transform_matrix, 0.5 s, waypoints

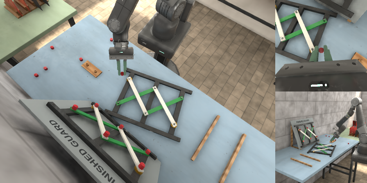R 486 -29 920, 51 34 -79, 56 -83 1, 16. Camera 794 208 1564, -37 -17 -91, -52 85 5
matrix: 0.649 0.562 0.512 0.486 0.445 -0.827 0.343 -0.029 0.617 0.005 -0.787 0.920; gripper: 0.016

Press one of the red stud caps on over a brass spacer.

matrix: 0.632 0.601 0.490 0.459 0.476 -0.799 0.366 -0.006 0.612 0.002 -0.791 0.911; gripper: 0.000
